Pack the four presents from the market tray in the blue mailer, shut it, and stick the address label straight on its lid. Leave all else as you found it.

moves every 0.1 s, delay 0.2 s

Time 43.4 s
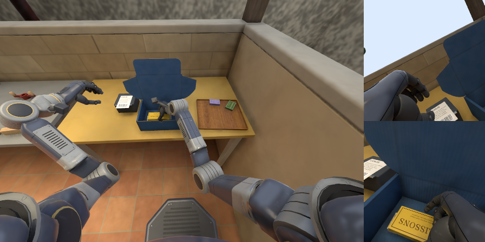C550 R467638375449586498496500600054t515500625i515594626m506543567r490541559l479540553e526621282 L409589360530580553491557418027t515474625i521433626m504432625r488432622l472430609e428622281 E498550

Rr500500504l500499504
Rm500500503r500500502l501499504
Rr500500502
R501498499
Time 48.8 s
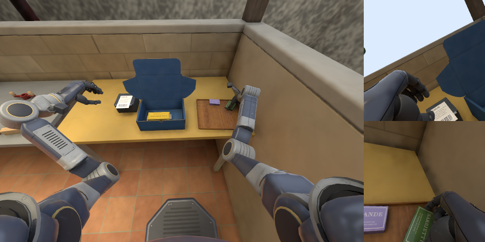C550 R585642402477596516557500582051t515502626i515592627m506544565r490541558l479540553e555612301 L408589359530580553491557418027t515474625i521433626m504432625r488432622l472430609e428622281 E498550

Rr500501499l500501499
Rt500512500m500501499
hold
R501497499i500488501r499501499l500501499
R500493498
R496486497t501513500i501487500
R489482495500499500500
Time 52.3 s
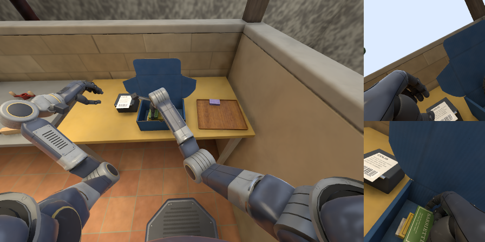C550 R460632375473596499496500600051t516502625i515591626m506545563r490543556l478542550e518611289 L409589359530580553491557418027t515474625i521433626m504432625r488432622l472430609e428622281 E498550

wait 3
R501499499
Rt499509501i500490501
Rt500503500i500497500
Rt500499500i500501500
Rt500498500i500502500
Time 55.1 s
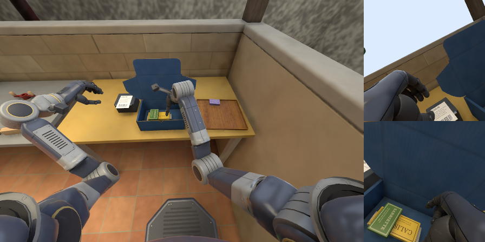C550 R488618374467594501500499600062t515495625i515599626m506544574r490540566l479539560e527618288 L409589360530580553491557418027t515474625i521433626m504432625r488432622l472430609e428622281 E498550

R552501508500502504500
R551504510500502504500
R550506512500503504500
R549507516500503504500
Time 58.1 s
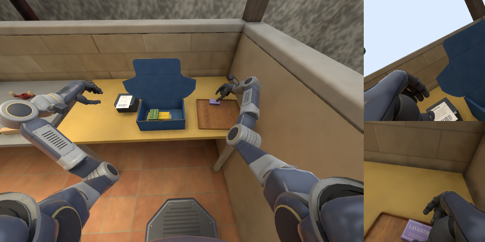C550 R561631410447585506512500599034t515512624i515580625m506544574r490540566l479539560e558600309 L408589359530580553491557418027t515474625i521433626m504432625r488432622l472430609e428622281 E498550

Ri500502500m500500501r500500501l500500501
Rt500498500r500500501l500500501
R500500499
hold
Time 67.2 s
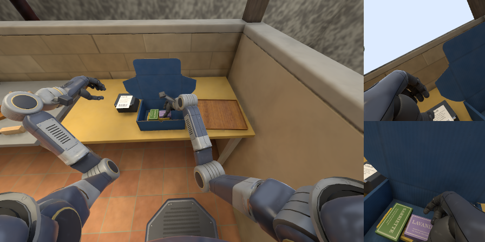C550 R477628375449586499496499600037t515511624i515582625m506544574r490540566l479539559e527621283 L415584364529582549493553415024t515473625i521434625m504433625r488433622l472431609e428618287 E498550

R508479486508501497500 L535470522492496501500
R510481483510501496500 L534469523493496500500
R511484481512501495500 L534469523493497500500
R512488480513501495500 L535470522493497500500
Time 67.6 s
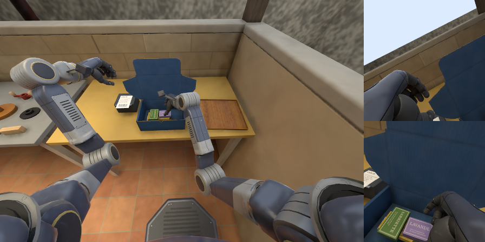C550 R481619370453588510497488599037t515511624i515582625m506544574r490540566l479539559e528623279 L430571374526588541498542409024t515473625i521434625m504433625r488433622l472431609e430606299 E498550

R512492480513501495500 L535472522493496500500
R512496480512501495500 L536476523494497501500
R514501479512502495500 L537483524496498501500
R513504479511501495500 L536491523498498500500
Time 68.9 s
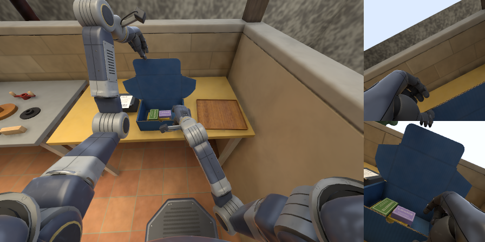C550 R491619354467585542496454589037t515511624i515582625m506544574r490540566l479539559e543635256 L461558395523593529504529404024t515473625i521434625m504433625r488433622l472431609e443583314 E498550

R500509500i500488500 L500509498t501484496i500506499m500504499l500503500
R500511499t500511500i500488500 L500513499t500495499i500503499m500501500
R500511499t500509500i500489500 L500514499t501491497i500506498m500503499
R500510499t500509500i500495500 L500514498t499508502i500499501m500500501
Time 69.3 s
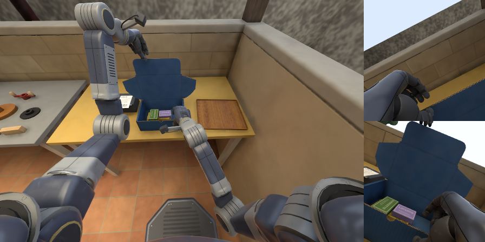C550 R491622355467585542496455589021t515522624i515571625m506544574r490540566l479539559e545635254 L461561395523593529504529404011t515463623i521438625m504436625r488436622l472434609e443587313 E498550

R500508499t500503500i500495500 L500511498
R500505499t500504500 L500507499
Rt500502499i500496499 Lt500503501i500499500
Rt501508498i502491498m500500498r500501498l500501498
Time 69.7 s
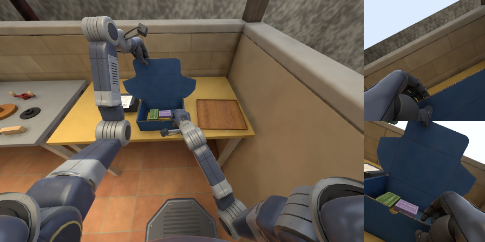C550 R491627355467585542496455589009t515530624i515563626m506544574r490540566l479539559e546635253 L461567395523593529504529404016t515468624i521437625m504437626r488436622l472434609e443591311 E498550

Rt500501500i500501500m500500501r500501500l501500500
Ri500503501m500500501r500500501l500500501
Rt499500501i499499501 Lt500495500i500504500m500505500r500504500l500505500
Rt500503500 Lt500494500m500506500r500505500l500506500
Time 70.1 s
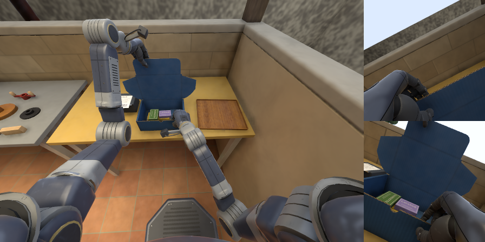C550 R491627355467585542496454589002t515534624i516559625m506544574r490541565l479539559e546636252 L461568395523593529504529404018t515470625i521437625m504437626r488436622l472434609e443591311 E498550

Rt500505500i500494500 Lt500494500i500505500m500506500r500505500l500506500
Rt500505500i501494500 Lt500495500i500505500m500506500r500505500l500506500
Rt500499500i501494500 Lt500495500i500505500m500506500r500505500l500506500
Rt501508497i502492496m500500499r500500499l501500499 L501500499t500495500i500505500m500506499r500505500l501505500
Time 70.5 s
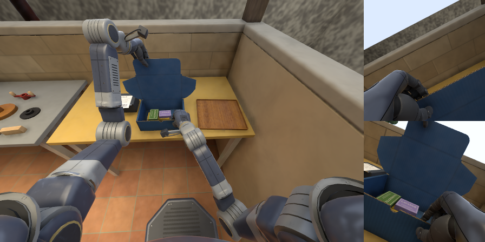C550 R491627355467585542496454589000t515536624i516556626m506544574r490540566l478539560e546636252 L461568395523593529504529404006t515464625i521442625m504443626r488441622l472441609e443591311 E498550

Rt503521491i504480489m500500497r500500497l501500497 Lt500499500i500505500m500502499r500505500
Rt504533484i506471482 Lt501491497i500503499m500503499r500506500
Rt504533483i506471482m500500497r500500497l501500497 Lt503477490i499509495m500506497l500502499
Rm500500497r500500497l501500497 Lt505465482i499515492m501509495r501505498l500503499
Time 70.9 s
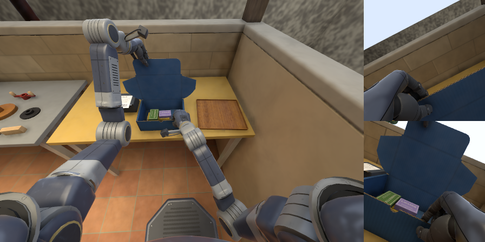C550 R491627355467585542496455589000t516538623i517551624m506544572r490540564l479539558e546636252 L461567395523593529504529404001t515462625i521446626m504447626r487447622l472446610e443591311 E498550

Rm500500497r500500497 Lt505463480i499517491m501510494r501507496
Rt504530484m500500497r500500497l500500498 Lt505465481i498517492r501508496l501503499
Ri507470482m500500497r500500497l500500498 Lr501507497
Ll502503499
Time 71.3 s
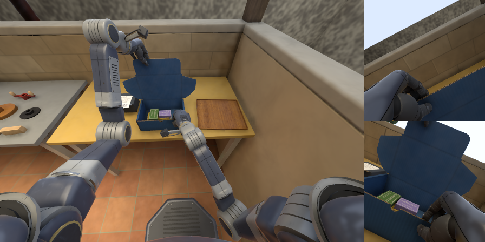C550 R491627355468585542497455589000t516540623i517552624m506544569r490540561l479539555e546635252 L461568395523593529503529404000t515459624i518447624m504448625r487448622l471446610e443591311 E498550

R500498499m500500497r500501498l500501498 Li503517492r502508497
hold
Rt504529485m500500497
Rm500501498r499501499l500501499 L502499498
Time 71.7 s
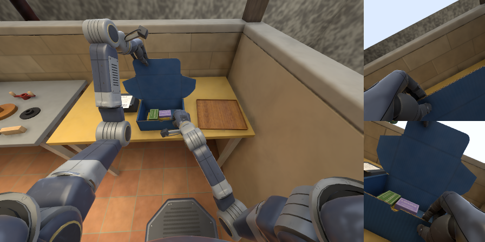C550 R491627355467585542496455589000t516540623i517552624m506544565r491540558l479540552e546635252 L461568395523593529503529404000t515459624i520447625m504448625r487448623l472446609e443591311 E498550

L502499498502500500500t503466481i498516492r502508496l500502499
L502500498507500500500
Rr500501499l500501499 L501501498512499500500
L501502497516499500500
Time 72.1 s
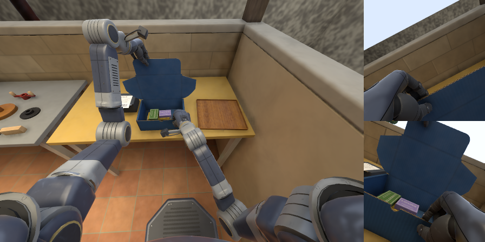C550 R491627355467585542497455589000t516540623i517552624m506545563r490541557l478541551e546635252 L461568395523592531502531405000t515459624i520447625m504448625r487449623l472446609e443594310 E498550

L501502497518499500500
L502504497518499500500
L502505497519499500500t504467482i501518491m501510495
L502507497519499500500
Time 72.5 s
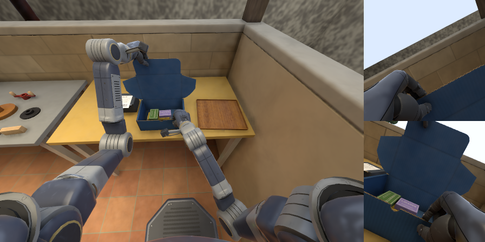C550 R491627355467585542496455589000t516540623i517552624m506545563r490542556l478542551e546635253 L461568395522582552502553415000t515459624i518446625m504448625r487449623l471445610e443606302 E498550

L502510498518499501500
L502514498518499501500t502467482i497517492
L502518498517499500500
L502521499514499500500
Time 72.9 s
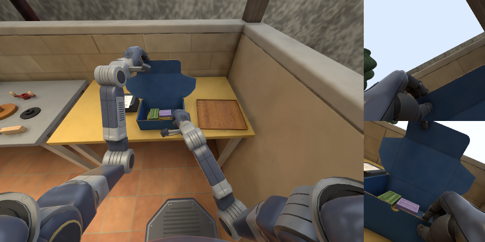C550 R491627355467585542496455589000t516540623i517552624m506545563r490542556l478542551e546635253 L461570395522565573501574433000t517459624i524445625m505448626r487449623l473444610e443619291 E498550

L503523501511500500500
L503524502509500500500t500467483i491516493r502509495
L502524503507500500500
L501523506504500500500
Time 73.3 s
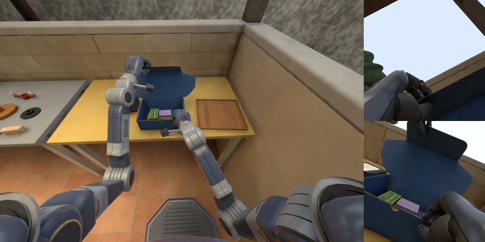C550 R491627355467585542496455589000t516540623i517552624m506545563r490542556l478542551e546636253 L461576395521548585501587450000t517459624i528447624m505447626r487448623l473446609e443626280 E498550

L501522508503499499500
L501520510502500499500t503466482l501501500
L500520512500500499500
L500519513499500499500
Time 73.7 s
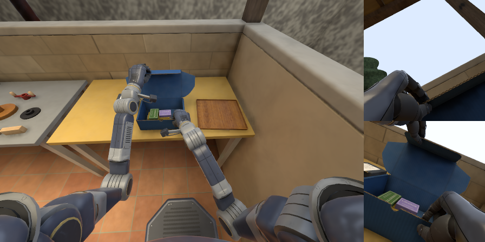C550 R491627355467585542496455589000t516540623i517552624m506545563r490542556l478542551e546635253 L461583397520541589501591458000t514460624i518448624m505447626r488447623l472448609e440628276 E498550

L500519514
L500520514498500499500
L500520514
L500518511r501511494l499500500
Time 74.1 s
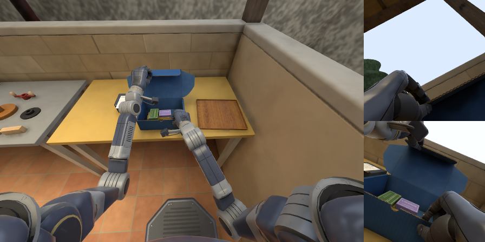C550 R491627355467585542496455589000t516540623i517552624m506545563r490542556l478542551e546636253 L460587403520538590501592461000t515460624i518447624m505446626r488446623l472448609e437626279 E498550

L500515507497501499500
L500512503
L500509501
hold
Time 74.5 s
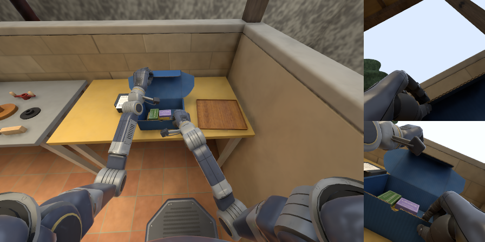C550 R491627355467585542496455589000t516540623i517552624m506545563r490542556l478542551e546636253 L460591407520537591501592462000t514460624i518447625m505445626r487446622l472447609e434625280 E498550

hold
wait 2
Rt501515494i503483492 L501504495t501482493i501508497m500507497r501506497
Rt500501500i500499500 L501500491t500499500i500501500m500501500r500501500
Rt500499500i499501500 L501496486t500501500i500499500m500499500r500499500l500498500
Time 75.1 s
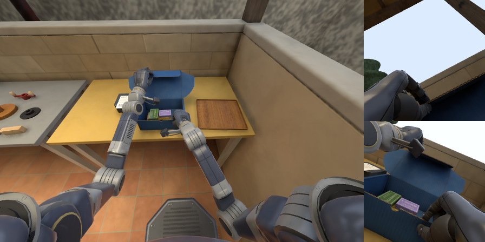C550 R491627355467585542496455589000t516540623i517552624m506545563r490542556l478542551e546635253 L460591407521537590501592462000t514460624i518447625m505445626r487446622l471447609e435625280 E498550

R500499499500500500500t500498500i499502500 L502491482497500499500t500502500i499497500m500497500r500497500l500497500
Rt500497499i499503499 L502487481497500500500t500502499i499497499m500497499r500497499l500495500
Rt500492500i499509500m500500502r500499502l500499501 L502487480497501500500t501508499i500492499m500492499r500492500l500489500
Rt500489500i499512500m500499506r500497503l501498505 L501487479497500500500t501511500i502486500m500489499r500492499l500487500
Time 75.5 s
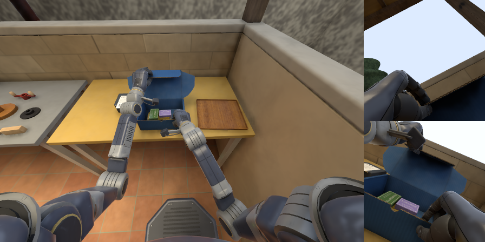C550 R491627355467585542497455589000t516537623i516555625m506545563r490542556l478542551e546635253 L461588400521540589501591459004t514462625i518444625m505442626r486442622l472445609e440628276 E498550

Rt499492501m500499504r500499506l500499504 L501489478497500500500i502486500r501492499
Rm500498505r500500504l501498504 L501489477497500499500i502489500m499497500r501493499l501494500
Rm500499504r500499503l500499504 L501490476496500499500i502500501r502495499
R501499499m500499504r500500502l501499504 L501490476496500500500i501504501r501498500
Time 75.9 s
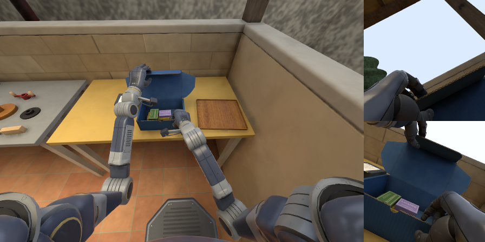C550 R491627355467585542497455589013t515527624i516566625m507544568r490540561l478540555e546635253 L461583391521544587501589455027t515473624i519429624m505431625r487432621l472432609e443630272 E498550

R501495499r500500502 L500489478496500500500m500502500r500502500
R501486499m500500502r500500502 L499489480496501499500i500503500
R501477501r500500502l500500501 L498490481495502498500
R505468507498500502500m500501502 L496490483494502497500
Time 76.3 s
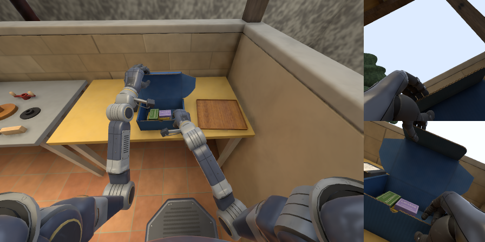C550 R491625355467585542496455589014t515526624i515567625m507543572r490540564l479539559e545635254 L461578381522549585502586450027t515474624i521432625m504432626r488430621l473430609e444631270 E498550

R508463511496499504500r500501501 L496490484495501497500
R508468511496499504500e480490526 L497492488496501498500
R507477508497499503500e484492519 L499494492497501499500
R504488503 L500496495
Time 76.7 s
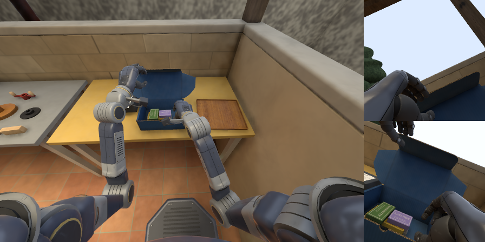C550 R494611358464585539498458591014t515526624i515567625m507543574r490540565l479539560e537632265 L460575374526554580504582443026t515474624i521433625m504433626r488431621l473430609e443630271 E498550

hold
hold
hold
hold
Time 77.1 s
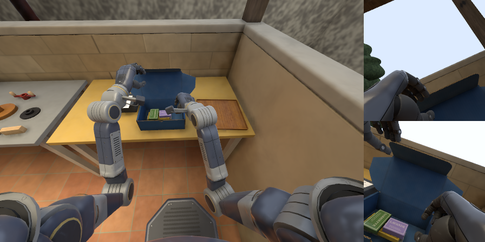C550 R495607360462585537498460591014t515526624i515567625m507543574r490540566l479539560e535631267 L459574372526556579504581441026t515474624i521433625m504433626r488431621l473430609e443630272 E498550

hold
R500500500
hold
R501500499
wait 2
Ri500501500
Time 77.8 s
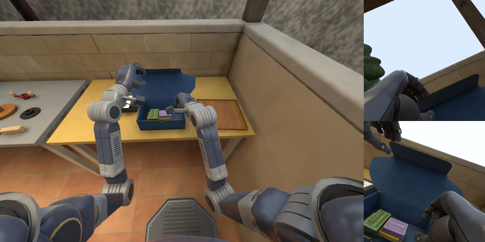C550 R495607360462585537498460591014t515526624i515567625m507543574r490540566l479539560e536631267 L459574372526556579504581441026t515474624i521433625m504433626r488431621l473430609e443630272 E498550

Rt500496501i500506502m499500504r500500501
Rt500485503i500516503m499502520r500497512l501499504
Rt500472501i501525501m497522541r498512541l501501526
Rt501468498i504527498m497555544r495544553l497524546
Rt501477497i505521497m499553528r497567538l491558539
Rt500488497i504513497m501538508r500547515l492561515
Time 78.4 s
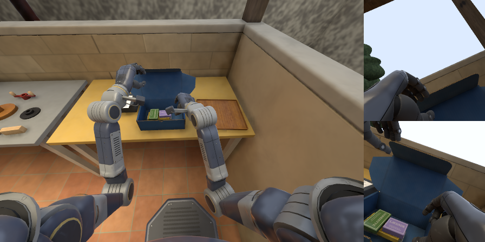C550 R495607360462585537498460591051t515505626i516589627m504554608r489543596l480537578e536631267 L459574372526556579504581441026t515474624i521433625m504433626r488431621l473430609e443630272 E498550

Rm501517500r501525500l497535497
Rr501509498l501513495
Rl500507496
Rl500505497
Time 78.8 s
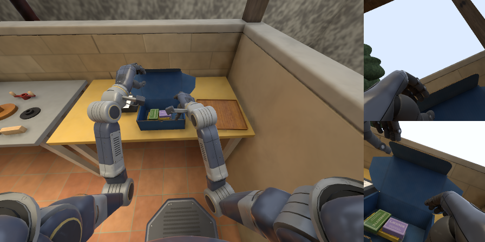C550 R495607360462585537498460591096t515488623i521603625m504605626r487602623l472599605e536631267 L459574372526556579504581441026t515474624i521433625m504433626r488431621l473430609e443630272 E498550

Rr500501500
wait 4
R502497501t500510502i500498500m500496500r500495500l500496502 L496497501499500499500
R504495503499500501500t500517502i500490500m500488500r500488500l500489505 L491495504497501497500
R507491506497500503500t500516501r500488500l500489505 L483491509493502496500
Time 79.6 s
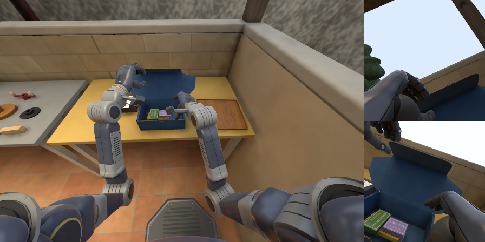C550 R495607360462585537498460591096t515488623i521602625m504606625r488607621l473602604e535631268 L459574372527556579504581441026t515474624i521433625m504433626r488431621l473430609e443629273 E498550

R510487510496499504500t500511500i501494499m500489500r500488500l500488503 L476489513490503495500
R515482514495498505500t500510500i501492499m500488500r500488500l500488501 L471488516488504493500
R518478516494499506500t500514500i500489500m500488500r500488500l500490500 L470490517486504492500
R520476519494499506500t500512500i500489500m500488500r500488500l500491499 L472495516486504492500
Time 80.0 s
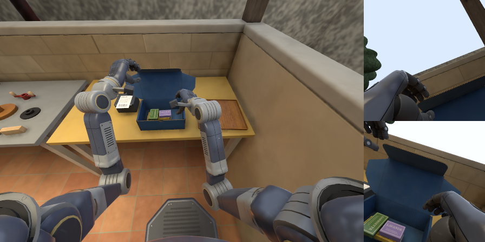C550 R498603364458585532499464593070t515507625i521591626m504592626r488591622l473585610e533627275 L451570377534563570508573432026t515474624i521433625m504433626r488431621l473430609e437622285 E498550

R521476521494498507500t500510500i500488500m500488500r500488500l500491499 L477502514486504492500
R521476522493498507500t500509500i500488500m500488500r500488500l500496500 L481507513485504492500
R521477523493498507500t500499500i500498500m500498500r500495500l500501500 L483510513485504492500
R520480525493499507500t501509498i500495499m500497499r500495500l500498500 L483511513486504492500
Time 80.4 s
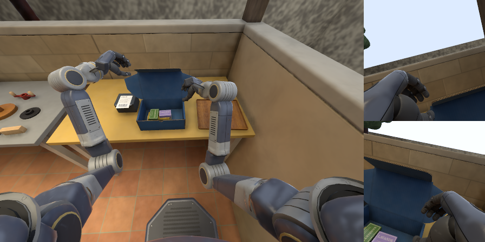C550 R507592373448583522499473596040t515521625i521576626m504576626r488575622l473572609e531617291 L440570384546572552510554416026t515474624i521433625m504433626r488431621l473430609e430611295 E498550

R519483526493499508500t500503500i500495500m500496500 L483512513486504492500
R518488527492498508500t501510498i500493499m500496499 L483513513485505492500
R518494529492498508500t502521493i499488497m500493498 L482513513485504492500
R515499529493499508500t500501500i500498500m500499500 L483514513486504492500
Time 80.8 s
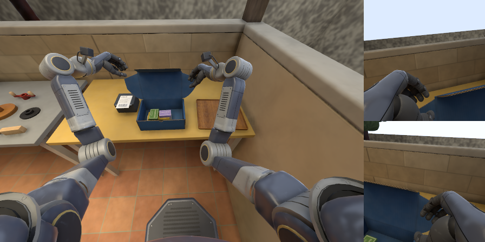C550 R515584384439578511499485599027t515527624i521569625m504570625r488569622l473571609e534604304 L432576390559575531510532406026t515474624i521433625m504433626r488431621l473430609e424601301 E498550

R512503527493499507500t500506499i500496500m500497500 L484514512487504492500
R509505522495499506500t499487504i501506502m500501501 L487513510488503493500
R507505516496500505500i500504501 L490511508490502495500
R504504509 L495508505494501497500
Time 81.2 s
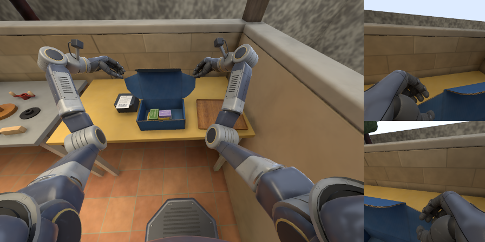C550 R521584396430571500497497600013t516537622i521562625m504567625r488568622l473570609e540595311 L425582395570571510505509401026t515474624i521433625m504433626r488431621l473430609e419589305 E498550

R502502504499500501500 L499505502497501498500
R501500501 L500502500
hold
hold
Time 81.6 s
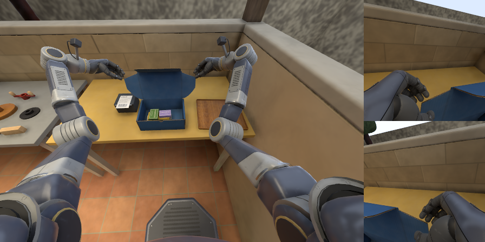C550 R522586400427568497496500600025t515527625i521567626m504567625r488568622l473570609e541592313 L423586397573568502503500400026t515474624i521433625m504433626r488431621l473430609e417584307 E498550

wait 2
R501500499
R500501501t500502499i500499499r500496500l500496500 L502500501t500497499i500502499m500502499r500505501l500504500
R500502505t500510498i500495499m500498500 L503501505t501485496i500507498m500505498
R497505507t500503500i500497500m500497500 L506504507t500497500i500501500m500501500
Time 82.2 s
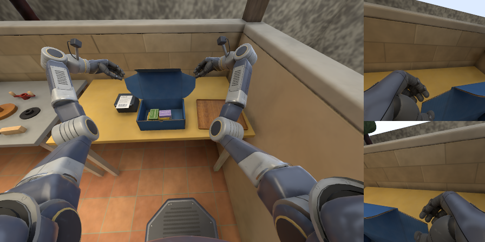C550 R522586400427569498497500600025t515527625i521567626m504567625r488568622l473570609e541592313 L423586397573568502503500400026t515474624i521433625m504433626r488432621l473430609e417583307 E498550

R492509506t500506499i500498500m500499500 L510508506t501487496i500506498m500503499
R488511503t502517494i500491497m500495498 L513511504500499500500t500505502i500499501m500500501
R487512500t500501500i500499500m500499500 L515512501t500496499i500502500m500502500
R486513498t500505498i500496499m500497499 L515512499t501488496i500506499m500504499
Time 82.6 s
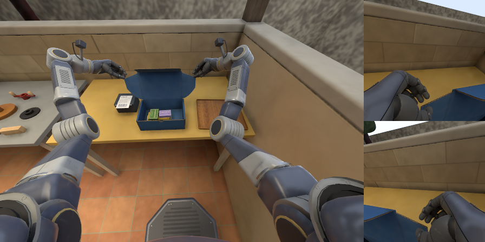C550 R519589403427568497497500600015t515534623i521563625m504565625r488564622l473566609e540592312 L426589400573568502503500400010t516462622i521439624m504437624r488436622l473434609e419584307 E498550

R486513498t499487504i500505502m500500501 L515512499t500505502i500499501m500500501
R489510498t499491502m500500501 L513511499m500498501
R492508498 L510508499t499513504
R496504498i500501500 L506503499t499505501m500499500
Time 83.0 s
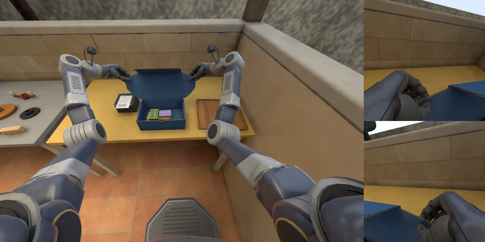C550 R513595404427569497497500600012t515535623i521561625m504563625r488564622l473566609e538596310 L432595401573568503504500400008t516462623i521439625m504438625r488436622l473434609e423590306 E498550

R499500499 Lt500501500
R500499499
hold
hold
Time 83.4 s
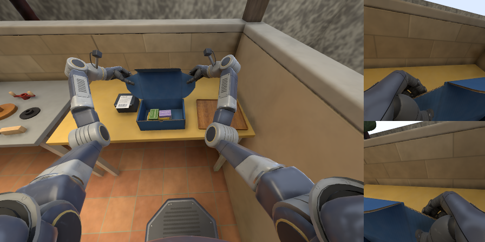C550 R511597404427569498497500600018t515530624i521563625m504563625r488564622l473566609e537596310 L434596401573568503504500400018t515470625i521437626m504437625r488436622l473434609e424591306 E498550

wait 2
R501499498
hold
R501499499
R501499499
hold
Rt500503500i500496500m500496500r500496500l500496500 Lt500494500i500505500m500504500r500505500l500504500
Rt500504500m500495500r500495500 Lm500505500r500506500l500505500
Ri500495500m500495500r500495500l500495500 Lt500494500i500506500m500505500r500506499l500505500
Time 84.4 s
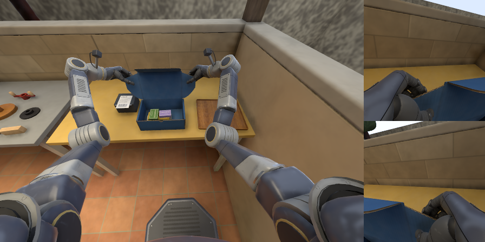C550 R511596403427569498497500600018t515530624i521563625m504563625r488564622l473566609e537596310 L434596401573568503504500400018t515470625i521437626m504437625r488437622l473434609e424591306 E498550

Rt500503500i500495500m500495500r500495500l500495500 Lt500494500i500506500m500505500r500506499l500505500
Rt500503501i500495500m500495500r500495500l500495500 Lt500494500i500506500m500505500r500506500l500505500
Ri500495500m500495500r500495500l500495500 Lt500494500i500506500m500505500l500505500
Rt500504500i500495500m500495500r500495500l500495500 Lt500497499i500503499r500504500l500506500
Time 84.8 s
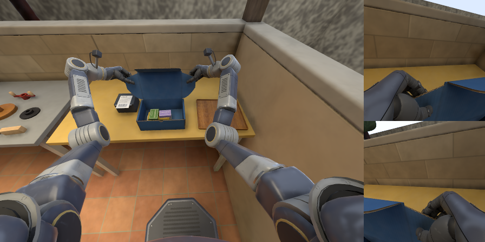C550 R511596403427569498497500600007t515535624i521557625m504556625r488557622l472559609e537596310 L434596401573568503504500400003t515462625i521444626m504443626r488445621l473441609e424591306 E498550

Rt500506500i500500499r500496500l500496500 Lt500491497i500506498m500501499r500504500l500506500
Rt500504500 Lt501484494i499509496m500502498
Rt501507498i500495499m500499499r500495500l500495500 Lt502478491i499509496m500502498
Rt501513495i499491498m500496498 Li499509496
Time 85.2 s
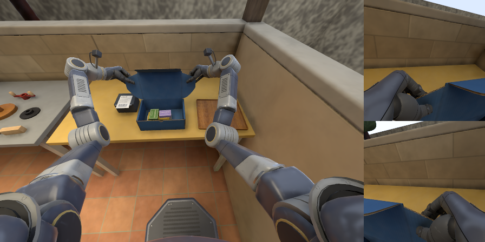C550 R511596403427569498497500600000t515538625i521555625m504552626r488552622l472554609e537596310 L434596401573568503504500400000t515462625i521447626m504447625r488450622l473448609e424591306 E498550

Rt502517492i499488496m500494496r500496499 L501500499t502480492i500508496
Ri499490496m500495497r500497498 Li500509495
Rt501518493i500489496m501494497r500497498
Rm501495498 Li499509495r500503498
